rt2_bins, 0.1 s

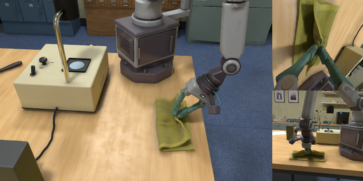R 333 -103 53, -31 -48 -82, -46 -68 57, 3. Camera 745 -511 578, -67 41 -61, 52 85 0

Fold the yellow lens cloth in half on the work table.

0 131 132 126 128 128 128 241
